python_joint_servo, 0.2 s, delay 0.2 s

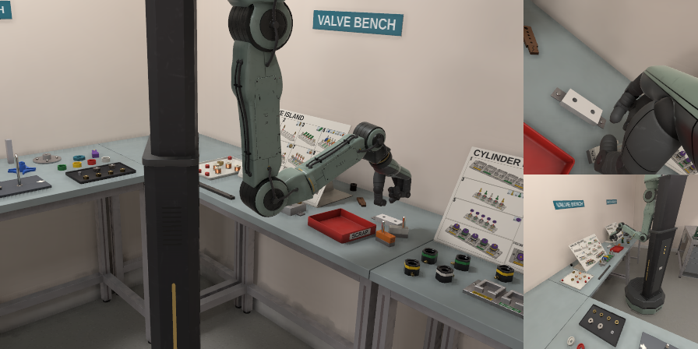R joints -22 -2 118 3 -78 -10, 503 204 89, 4 -4 -100, 85 53 1, 10, tips 22 36 129, 24 77 131, 8 52 89, -13 48 79. Torso joints 697. Base. Camera -63 -1244 666, 12 94 -31, 99 -12 3
arm.servo_j([-0.392, -0.038, 2.060, 0.056, -1.363, -0.174])
arm.gripper.move(0.010)
arm.move_thumb(0.022, 0.036, 0.129)
arm.move_index(0.024, 0.077, 0.131)
arm.move_middle(0.008, 0.052, 0.089)
arm.move_ring(-0.013, 0.048, 0.079)
torso.move(0.697)
base.move(0.000, 0.000, 0.000)

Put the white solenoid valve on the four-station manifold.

arm.servo_j([-0.215, 0.044, 1.961, 0.185, -1.381, -0.287])
